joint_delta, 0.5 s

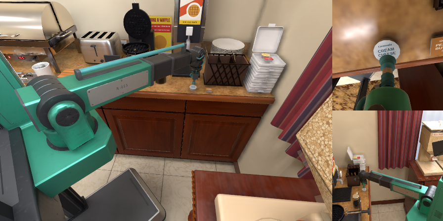R joints -5 84 106 114 0 -84 -42, 743 63 908, 0 0 -100, 73 -68 0, 0. Torso joints 677. Camera 65 -479 1474, 47 56 -68, 77 -64 0

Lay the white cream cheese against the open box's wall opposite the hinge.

R499478502502500522501500
